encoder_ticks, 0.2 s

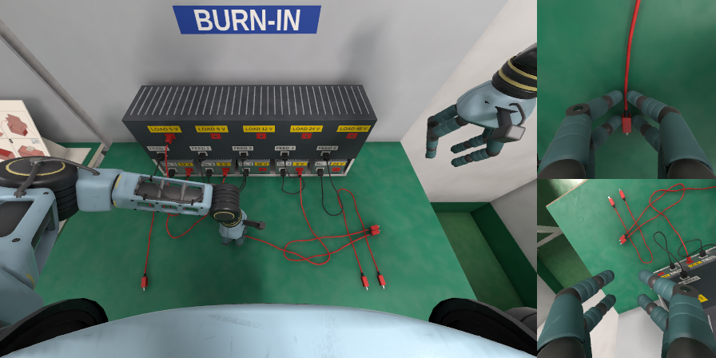R joints 103 80 -82 116 101 -107 -27, 390 -349 348, 0 0 -100, 42 91 0, 29, tips 19 -23 131, 19 22 131, -19 22 131, -19 -23 131. L joints 70 36 -111 114 60 -68 75, 333 97 16, 0 0 -100, -98 20 0, 4, tips 19 7 131, 19 -13 132, -19 -14 131, -19 15 131. Torso joints 764. Base. Head 0 57. Camera 124 -2 651, 55 0 -84, 0 -100 0
3223,2961,1111,3368,3199,827,1736,29,19,-23,131,19,22,131,-19,22,131,-19,-23,131,2846,2453,785,3340,2731,1270,2905,4,19,7,131,19,-13,132,-19,-14,131,-19,15,131,764,0,0,2048,2047,2692

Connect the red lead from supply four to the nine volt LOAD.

3223,2961,1112,3368,3200,827,1736,29,19,-23,131,19,22,131,-19,22,131,-19,-23,131,2844,2451,784,3338,2733,1269,2903,0,19,1,131,19,-5,131,-19,-14,131,-19,15,131,764,0,0,2048,2047,2692
